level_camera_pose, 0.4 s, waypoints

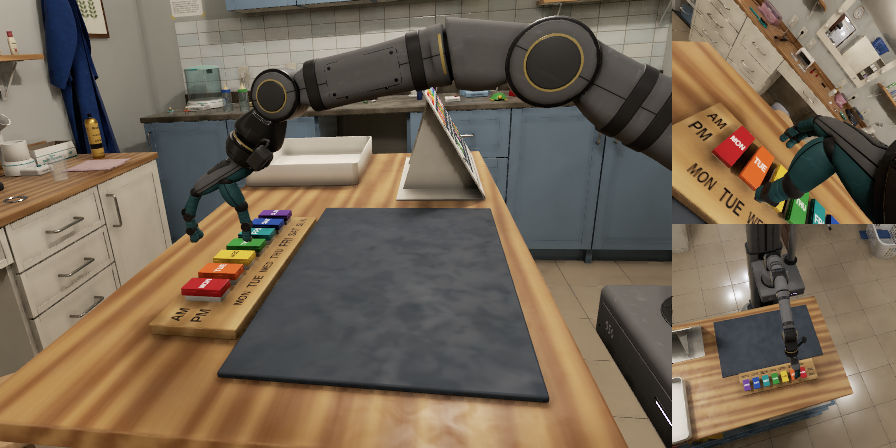R -180 241 649, 0 100 0, -98 -1 20, 64, tips 12 1 104, 20 77 105, 5 77 105. Base. Camera 332, -2 34 94, 100 6 0
R455560412500600500402499520064t500500500i500500500m500500500 B500500500

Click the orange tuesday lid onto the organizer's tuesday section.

R467546409500600500402500520064
